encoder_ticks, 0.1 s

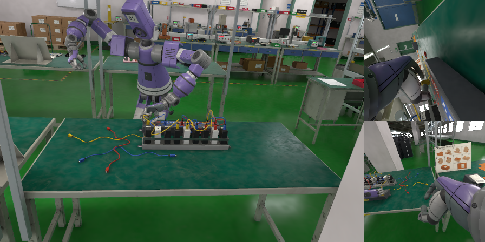R joints 40 130 -31 122 2 29 153, 406 -291 267, -5 63 -77, 100 3 -3, 9, tips 17 30 107, 18 64 108, 6 44 74, -10 40 66. L joints -47 133 24 111 -61 -41 84, 565 185 58, 90 5 -43, -7 100 -3, 10, tips 18 -29 107, 18 -64 108, 6 -44 73, -10 -40 65. Torso joints 413. Base. Camera 1883 639 692, -90 -18 -40, -22 97 7
2500,3526,1698,3436,2066,2383,3787,9,17,30,107,18,64,108,6,44,74,-10,40,66,1518,3560,2321,3310,1357,1584,3005,10,18,-29,107,18,-64,108,6,-44,73,-10,-40,65,413,0,0,2048

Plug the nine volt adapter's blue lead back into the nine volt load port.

2490,3518,1699,3436,2063,2376,3784,9,18,30,107,18,64,108,6,43,73,-10,40,66,1547,3544,2301,3353,1374,1583,2979,10,18,-29,107,17,-64,108,6,-44,74,-10,-40,66,417,0,0,2048
